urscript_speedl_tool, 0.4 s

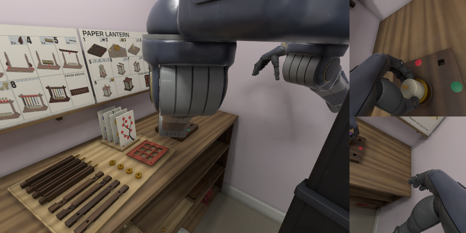R 440 152 837, 0 100 0, -54 0 84, 96, tips 15 -12 123, 21 106 124, 4 106 125, -13 107 122, -28 104 102. L 28 420 898, -1 100 -1, -26 -1 -97, 32, tips 15 -22 124, 24 -69 125, 6 -69 125, -10 -42 56, -22 -42 51. Base. Camera 498, 1 41 91, 100 -3 0

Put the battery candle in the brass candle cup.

speedl(in_tool([0.000, 0.000, 0.000, 0.00, 0.00, 0.00]), a=5) # right
rq_move(0) # right
set_thumb([0.000, 0.000, 0.000]) # right
set_index([0.000, 0.000, 0.000]) # right
set_middle([0.000, 0.000, 0.000]) # right
set_ring([0.000, 0.000, 0.000]) # right
set_little([0.000, 0.000, 0.000]) # right
speedl(in_tool([0.000, 0.000, 0.000, 0.00, 0.00, 0.00]), a=5) # left
rq_move(134) # left
set_thumb([0.002, 0.021, 0.000]) # left
set_index([0.000, -0.025, 0.000]) # left
set_middle([0.000, -0.025, 0.000]) # left
set_ring([0.001, 0.003, 0.005]) # left
set_little([-0.001, 0.003, 0.003]) # left
set_base([0.000, 0.000, 0.000])
